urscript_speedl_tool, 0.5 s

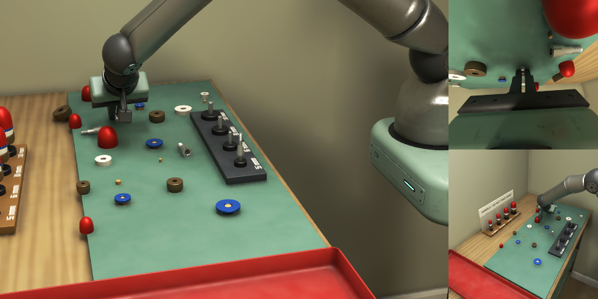R -230 546 1402, -20 76 62, -95 0 -31, 7. Camera 1435, 0 41 91, 100 1 0

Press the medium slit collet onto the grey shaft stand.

speedl(in_tool([0.045, -0.090, -0.141, -0.31, 0.87, -0.62]), a=5)
rq_move(255)
